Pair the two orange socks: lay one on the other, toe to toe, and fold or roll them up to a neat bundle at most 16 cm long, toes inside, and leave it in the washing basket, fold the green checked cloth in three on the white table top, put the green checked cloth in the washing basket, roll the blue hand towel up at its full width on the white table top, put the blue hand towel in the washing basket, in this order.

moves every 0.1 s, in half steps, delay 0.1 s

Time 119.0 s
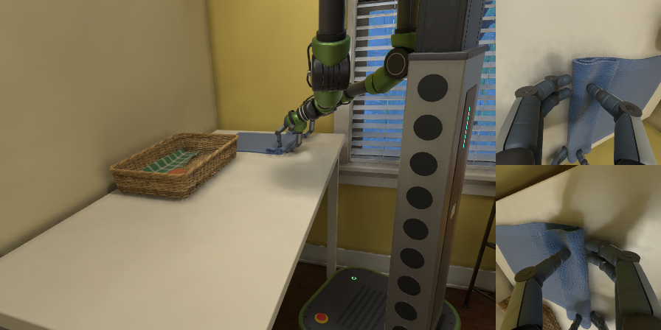C521 R552600621461590518582543462021t500480645i512517647m488519646e628523535 L532601576462591518417458537020t500520645i512482646m488483647e555521482

R497502499502500504500t500504500i500495500m500496500 L497502499502500504500t500496500i500504500m500505500
Rt500504500i500495500m500496500 L497502499502500504500t500495500i500504500m500505500
R499500498502500504500t500504500i500495500m500496500 L499502498502500504500t500495500i500504500m500505500
R507500496t500504500i500495500m500496500 L506500494t500495500i500504500m500505500
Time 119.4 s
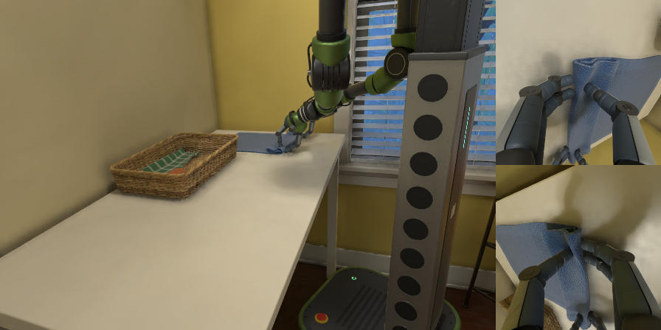C521 R551601621459589519581545462011t500485645i512511647m488515646e628523535 L531601576460590519418456537012t500516646i512486646m488489647e555521483

R519498490t500505500i500494499m500496500 L518498488t500494500i500505500m500506500
R542492477t500505500i500493499m500496500 L542494477t500499500i500505500m500506500
R564488466t500506500i500493499m500495500 L564490468t500499499i500506499m500507499
R572486464t500506499i500493499m500495500 L570488465i500507499m500507499
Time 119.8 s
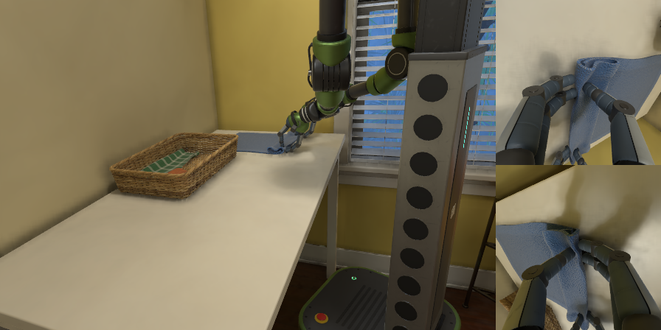C521 R555600619458589519581546463004t500488646i512507647m488511647e629523531 L535601574459589519419455537008t500516647i512488648m488493648e556521481

R561488470t500502499i500493499m500495500 L560488468i500507499m500506499
R539492479m500494500 L539492479i500506499
Ri500497499m500494500 Li500507499
Ri500498498m500493499 Li500507499
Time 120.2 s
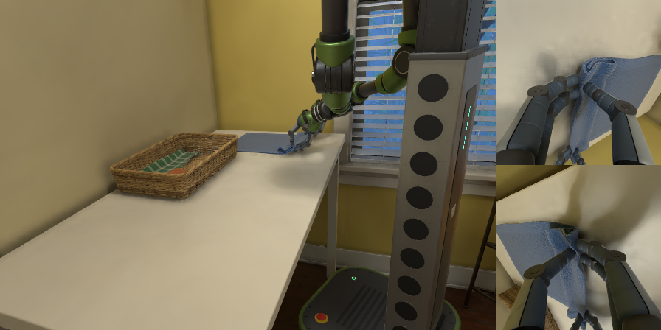C521 R564599615458589519580546463002t500487647i512505648m488507647e631521525 L544599570459589519419455537004t500516646i512493647m488497648e557522478

Rt500509497i500492497m500495498 Lt500493498i500505498m500506498
Rt500519491i500484492m500487493 Lt500482492i500512493m500514493
Rt500528484i500476487m500480488 Lt500473486i500519489m500521488
Rt500530482i500475486m500478487 Lt500470483i500521487m500524486
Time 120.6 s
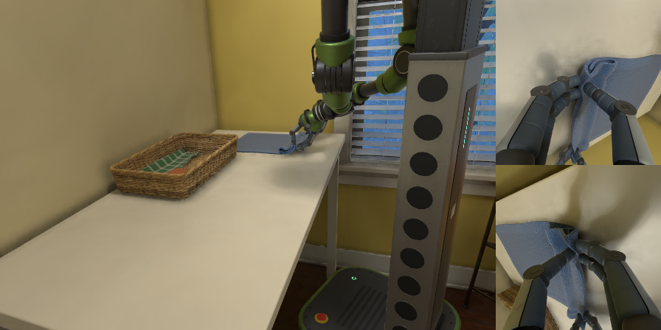C521 R564599615458589519581546463000t500488646i512504648m488504647e631521524 L544599570459589519419455537000t500515646i512496647m488498647e557522478

Lt500471484i500521488m500523486
hold
R497492499497500495500 L497492499497500495500
R492480502494500485500 L492480502492500486500
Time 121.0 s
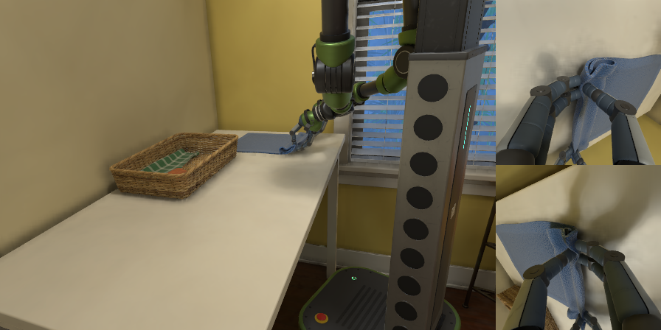C521 R564599615459589519581545462000t500489645i512503647m488504646e631521524 L544599570460590519418455537000t500514645i512496646m488499647e557522478

R480470509487498471500 L480470506487500471500
R465464514479498457500 L465466512479500457500
R450464522476500447500 L451468519476500447500
R441470529473502442500 L440470528473502442500
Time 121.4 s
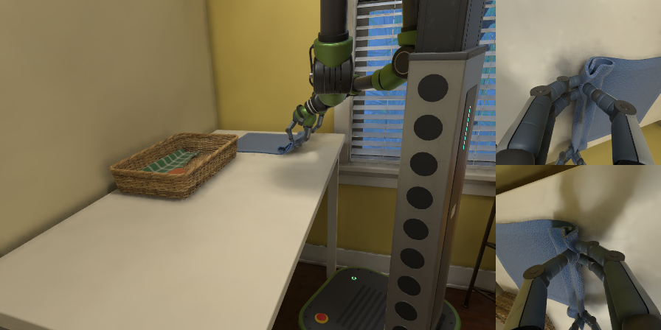C521 R560595616477597510588525461000t500489645i512503647m488504647e630523531 L540595571478597510411476540000t500514645i512496646m488499647e554522477

R436478534474504439500 L433478531473502442500
R431484537472504438500 L429484533472502440500
R427490537472502438500 L426490535472500440500
R420494538472502438500 L421496535474500439500
